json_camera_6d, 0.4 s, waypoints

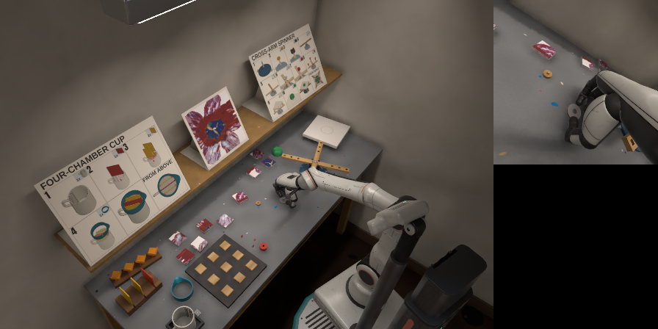R 177 171 1834, 0 71 70, -55 -59 59, 17, tips 24 39 154, 24 92 156, 9 62 105, -14 57 93, -30 55 84. Base. Camera 2202, 0 -71 -70
{"arm": {"position": [0.177, 0.171, 1.834], "rotation": [-0.835, 0.384, -0.393, -0.550, -0.587, 0.594], "gripper": 0.017, "thumb": [0.024, 0.039, 0.154], "index": [0.024, 0.092, 0.156], "middle": [0.009, 0.062, 0.105], "ring": [-0.014, 0.057, 0.093], "little": [-0.030, 0.055, 0.084]}, "base": [0.000, 0.000, 0.000]}

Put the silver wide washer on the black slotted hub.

{"arm": {"position": [0.177, 0.171, 1.834], "rotation": [-0.837, 0.382, -0.392, -0.548, -0.588, 0.595], "gripper": 0.002, "thumb": [0.025, 0.042, 0.153], "index": [0.025, 0.088, 0.155], "middle": [0.009, 0.062, 0.096], "ring": [-0.014, 0.057, 0.086], "little": [-0.029, 0.056, 0.078]}, "base": [0.000, 0.000, 0.000]}
